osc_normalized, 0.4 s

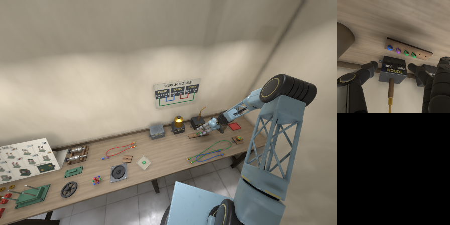R 788 28 930, 30 28 -91, -70 72 -1, 81, tips 0 -55 176, 30 120 161, 0 49 178, -30 124 157. Base. Head 15 45. Camera 19 225 1828, 68 19 -71, 27 -96 0

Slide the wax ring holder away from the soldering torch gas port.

[-0.073, 0.096, -0.044, 0.004, -0.001, 0.042, -0.06, 0.000, 0.000, 0.000, 0.000, -0.011, 0.010, 0.000, 0.000, 0.000, 0.000, 0.000, 0.000, 0.000, 0.000, 0.000, 0.000, 0.000]
